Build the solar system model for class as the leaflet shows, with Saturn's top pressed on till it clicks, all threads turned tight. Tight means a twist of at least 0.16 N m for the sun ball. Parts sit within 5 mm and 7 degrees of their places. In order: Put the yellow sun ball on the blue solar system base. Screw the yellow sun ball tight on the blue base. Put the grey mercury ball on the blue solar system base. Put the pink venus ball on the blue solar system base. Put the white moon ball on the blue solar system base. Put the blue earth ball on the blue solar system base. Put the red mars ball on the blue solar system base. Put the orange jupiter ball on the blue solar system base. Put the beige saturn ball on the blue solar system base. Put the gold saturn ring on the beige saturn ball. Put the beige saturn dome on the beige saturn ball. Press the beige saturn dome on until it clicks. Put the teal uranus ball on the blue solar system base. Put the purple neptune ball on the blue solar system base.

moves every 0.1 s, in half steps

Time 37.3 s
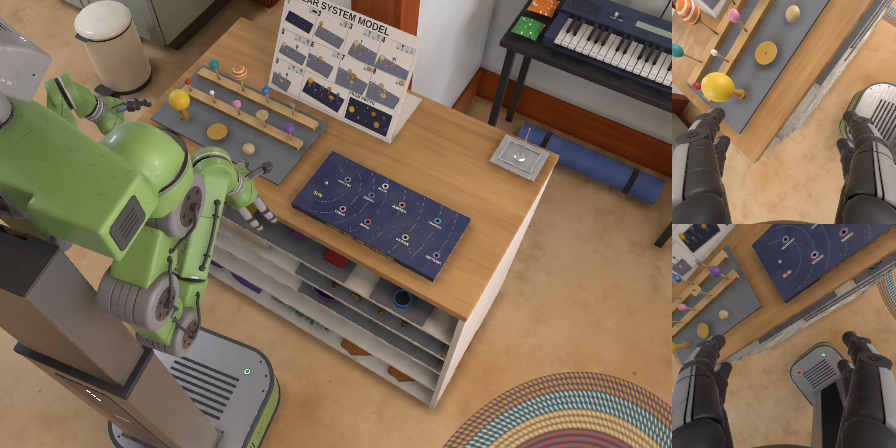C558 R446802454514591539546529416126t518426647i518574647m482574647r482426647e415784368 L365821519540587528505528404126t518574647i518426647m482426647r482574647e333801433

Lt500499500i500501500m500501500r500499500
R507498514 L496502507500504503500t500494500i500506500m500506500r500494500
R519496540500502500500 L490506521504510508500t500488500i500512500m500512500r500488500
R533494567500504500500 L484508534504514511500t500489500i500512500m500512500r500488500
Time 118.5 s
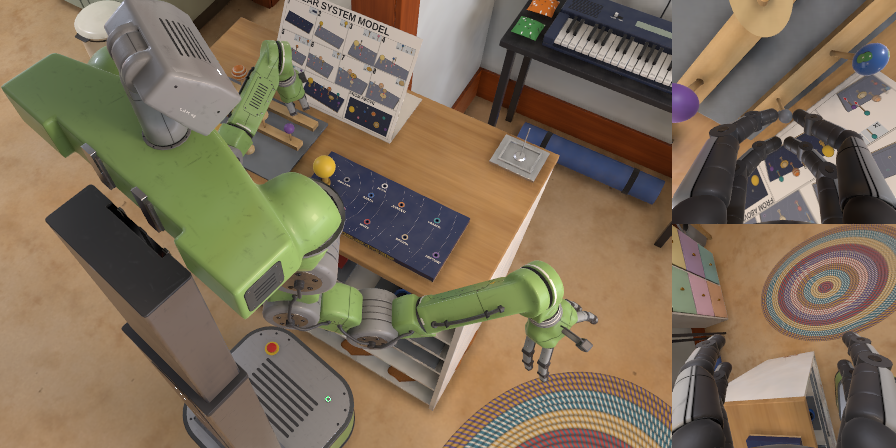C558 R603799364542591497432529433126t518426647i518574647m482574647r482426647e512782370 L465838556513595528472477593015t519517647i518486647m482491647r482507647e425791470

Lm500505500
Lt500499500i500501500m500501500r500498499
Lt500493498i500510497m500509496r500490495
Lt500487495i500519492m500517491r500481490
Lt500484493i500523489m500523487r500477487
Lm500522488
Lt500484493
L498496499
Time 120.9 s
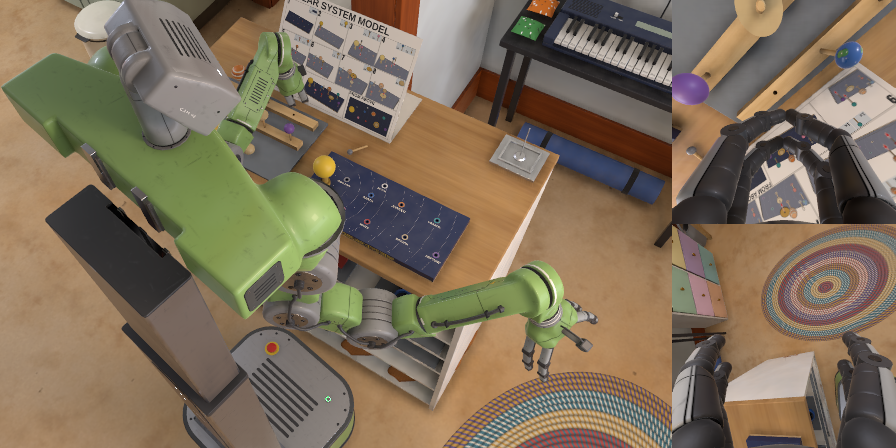C558 R603799364542591497432529433126t518426647i518574647m482574647r482426647e512782370 L465831556513595528472477593000t519508647i518495647m482494647r482506647e425790471

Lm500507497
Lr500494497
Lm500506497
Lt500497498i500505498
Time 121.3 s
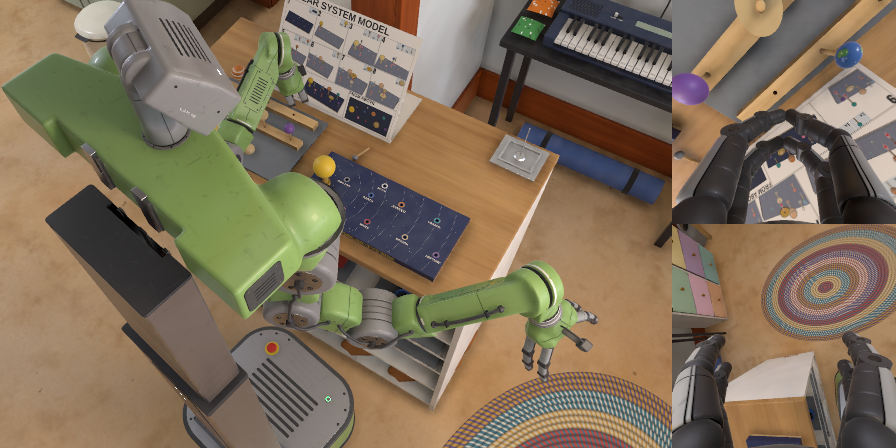C558 R603799364542591497432529433126t518426647i518574647m482574647r482426647e512782370 L465831556513595528472477593000t519508647i518495647m482494647r482506647e425790471

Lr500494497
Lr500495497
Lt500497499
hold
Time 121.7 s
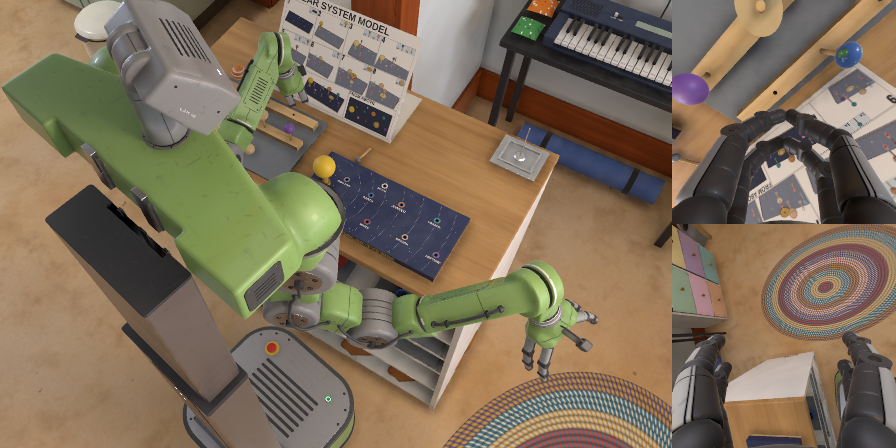C558 R603799364542591497432529433126t518426647i518574647m482574647r482426647e512782370 L465831556513595528472477593000t519508646i518495646m482494647r482506646e425790471

Li500504498m500505498r500495498
hold
L501498496502504501500t500498499m500504498
L516492484503524505500t500502499i500498499m500498499r500501499
L531488469508548512500t500511500i500487500m500487500r500512500
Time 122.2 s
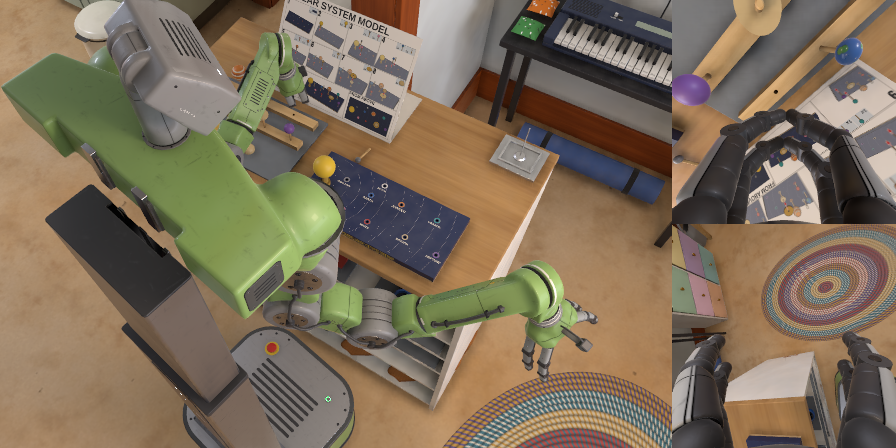C558 R603799364542591497432529433126t518426647i518574647m482574647r482426647e512782370 L467831555513595528478475594000t519509646i518495646m482493647r482507646e426790470

L542490460509564518500t500516500i500481501m500481500r500519500
L545496459510572519500i500482501r500518501
L544500461512574520500r500511500
L539502463512574520500i500496500r500504500
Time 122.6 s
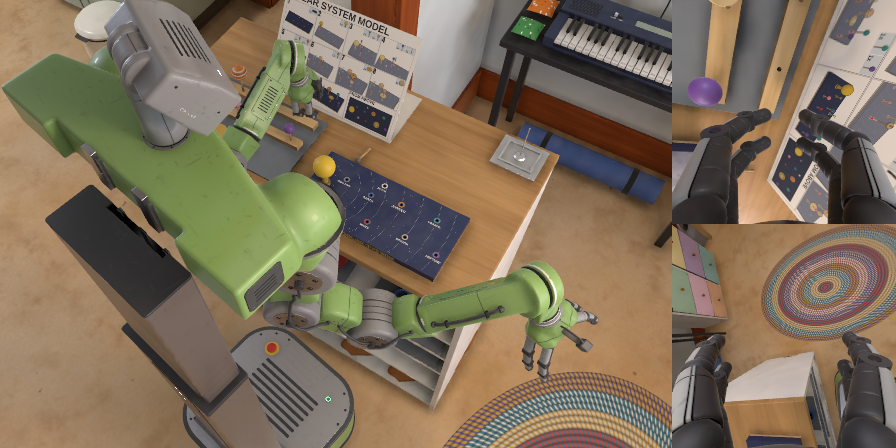C558 R603799364542591497432529433126t518426647i518574647m482574647r482426647e512782370 L476829547514595529529468590031t519524646i518477647m482476647r482525647e428791466

L538504464512574520500m500499500
L538504464512574520500
L537504466513574522500r500499500
L537504466513574522500m500501500
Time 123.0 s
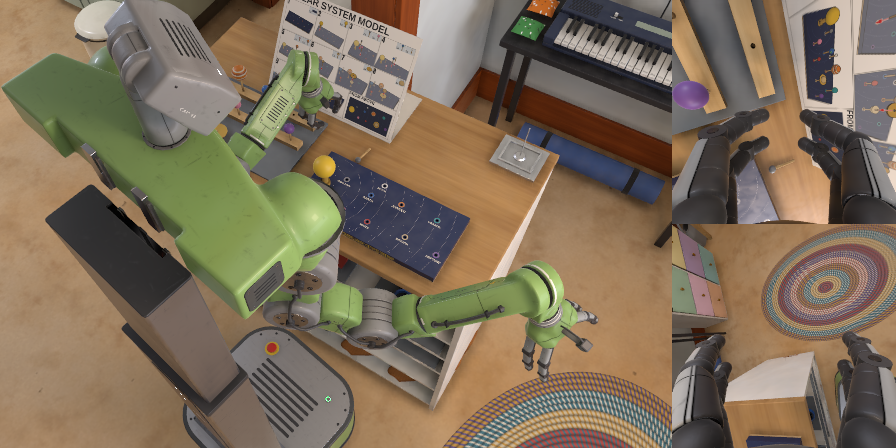C558 R603799364542591497432529433126t518426647i518574647m482574647r482426647e512782370 L484831540514595529575470559033t519525646i518476647m482475647r482525646e429791463

L537504466512574520500t500499500
L537506466512574520500r500499500
L537508463512574520500m500501500
L539508463513574522500
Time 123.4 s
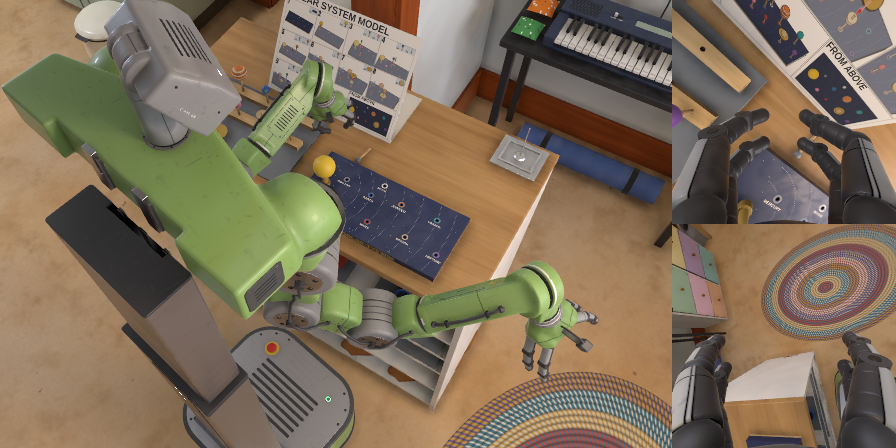C558 R603799364542591497432529433126t518426647i518574647m482574647r482426647e512782370 L493832532515594529598481509032t519524646i518476647m482476647r482524646e431791460

L542508462513574522500
L545512459513574519500
L549516455511564515500
L549520455508550512500
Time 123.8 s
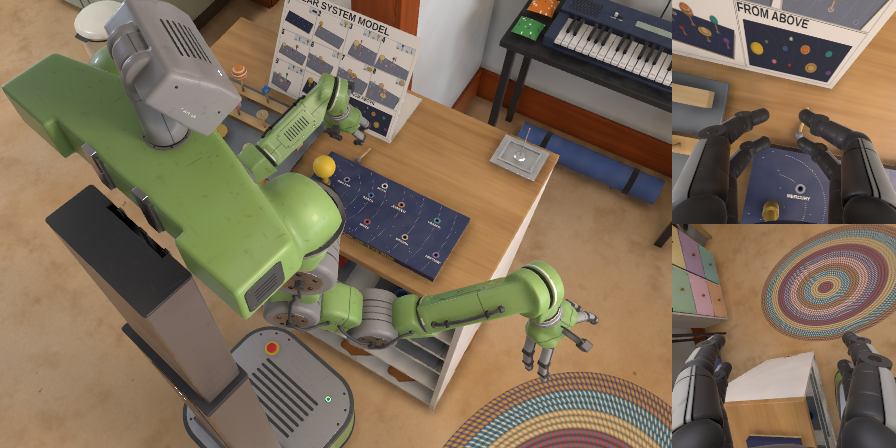C558 R603799364542591497432529433126t518426647i518574647m482574647r482426647e512782370 L503835524517594530591497458032t519524646i518476647m482476647r482524646e433791457

L537526468503532505500
L521530484
L508522494498504499500
L501508498
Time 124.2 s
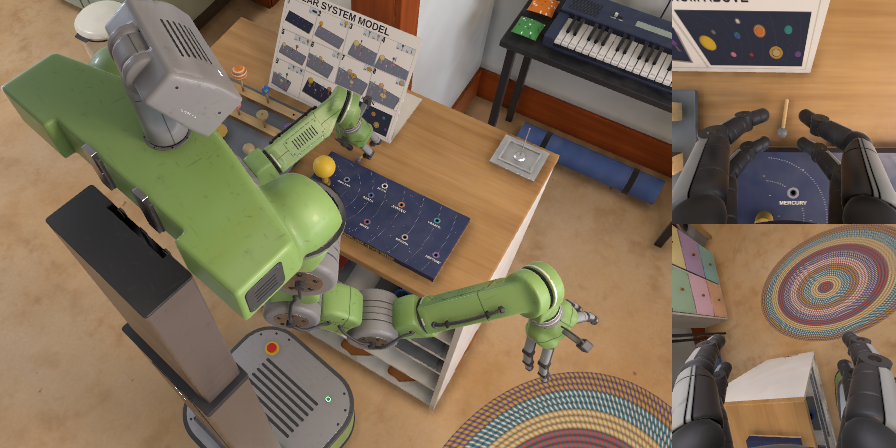C558 R603799364542591497432529433126t518426647i518574647m482574647r482426647e512782370 L509840519518594529584500445032t519524646i518476647m482476647r482524646e435791456

hold
L496500499
hold
hold
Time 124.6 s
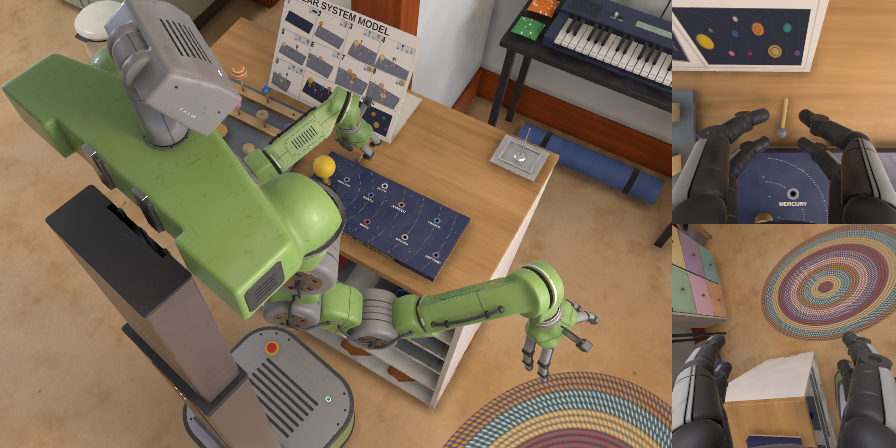C558 R603799364542591497432529433126t518426647i518574647m482574647r482426647e512782370 L509841519519594528584500445032t519524646i518476647m482476647r482524646e435791456

hold
hold
hold
L496498502
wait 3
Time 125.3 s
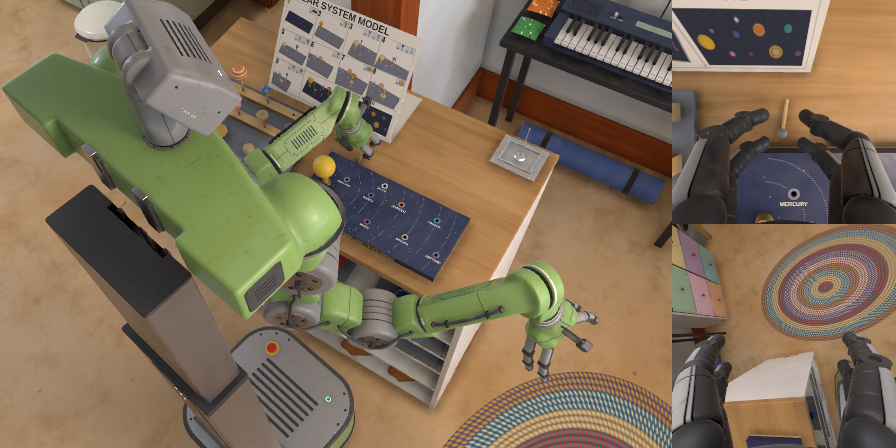C558 R603799364542591497432529433126t518426647i518574647m482574647r482426647e512782370 L509840520519594528584500445032t519524646i518476647m482476647r482524646e435791456

L496524502t500499500i500503500m500502500r500498500
L495548506501502498500t500494499i500510498m500509498r500491498
L495552506t500499500i500503500m500502500r500498500
L499536504t500494498i500509497m500509497r500491497
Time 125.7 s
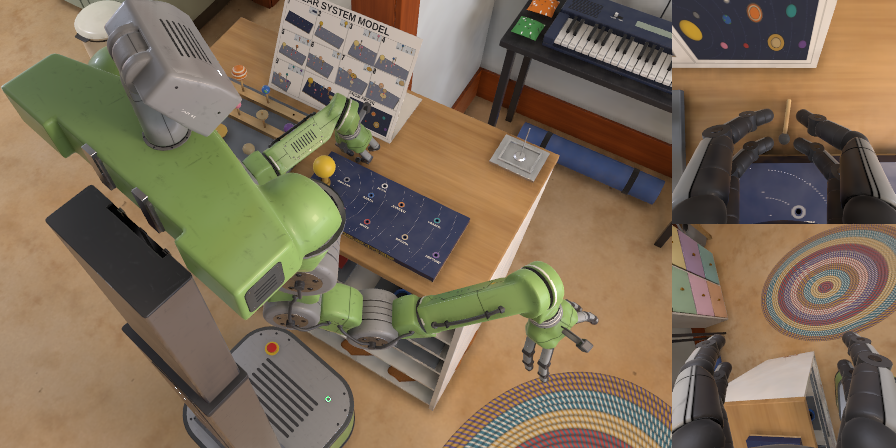C558 R603799364542591497432529433126t518426647i518574647m482574647r482426647e512782370 L508847520519594529583500445024t519521646i518481646m482480646r482520646e435792456

L499520502t500502501i500496501m500497501r500503501
L497504500i500496501
Lm500494502
Lm500495501r500504501
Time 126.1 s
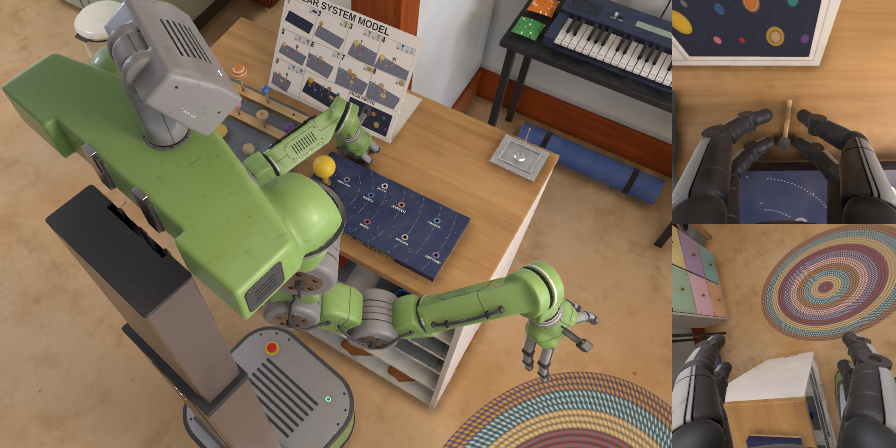C558 R603799364542591497432529433126t518426647i518574647m482574647r482426647e512782370 L508850521519594529583500445027t519522647i518479647m482481646r482520646e435792456

Lm500495501r500504501
hold
Lt500497500i500503500m500500501r500499501
L498502499t500495500i500505500m500503501r500496501
L498504499t500495500i500505500m500504501
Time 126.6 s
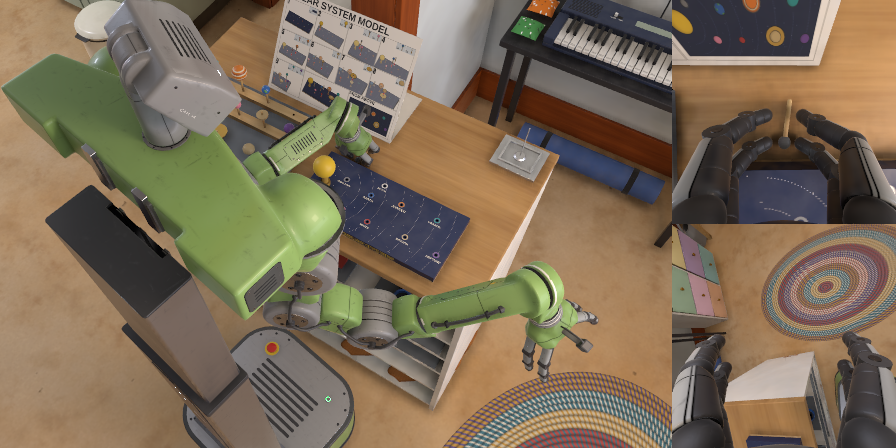C558 R603799364542591497432529433126t518426647i518574647m482574647r482426647e512782370 L508850521519594529583500445023t519519647i518480647m482479647r482521647e435792456

Lt500495500i500505500m500505500r500495500
Lt500495500i500505500m500506500r500494500
Lt500495500i500505500m500506500r500494500
Lt500495500i500506500m500506500r500494500
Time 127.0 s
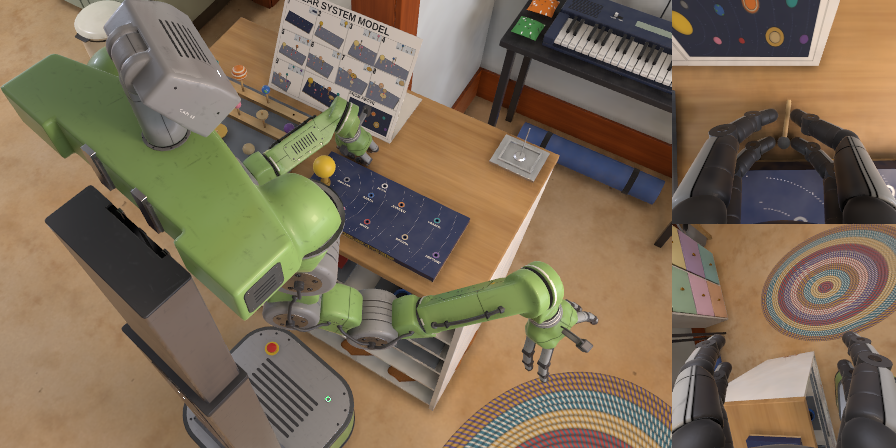C558 R603799364542591497432529433126t518426647i518574647m482574647r482426647e512782370 L509850521519594529583500445011t519513647i518486647m482483647r482515647e435792456

Lt500495500i500506500m500506500r500494500
Lt500495500i500506500m500501500r500497500
Lt500495500i500506500m500501499r500499499
Lt500499499i500502499m500505498r500495498
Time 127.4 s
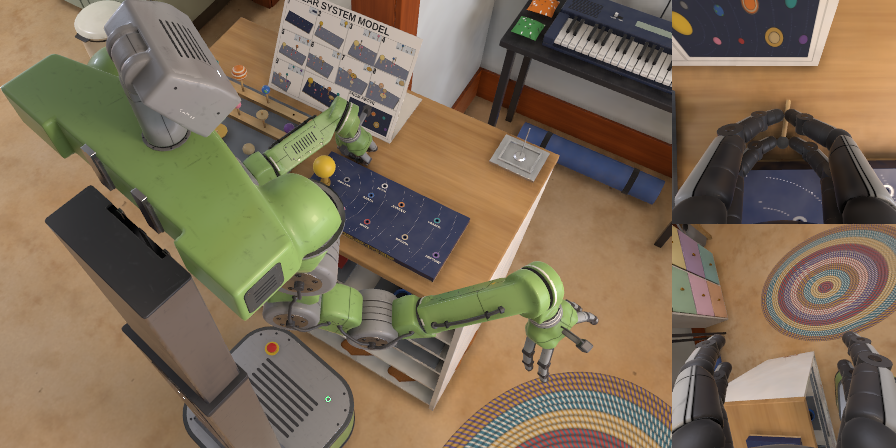C558 R603799364542591497432529433126t518426647i518574647m482574647r482426647e512782370 L509850521519594529583500445000t519507647i518492647m482484647r482514647e435792456

Lt500496497i500506496m500510496r500490496
Lt500493496i500512493m500516494r500484494
Lt500490495i500515492m500519492r500481492
Lt500497499i500505498m500509497r500490497
Lt500499499i500502499m500506498r500493498
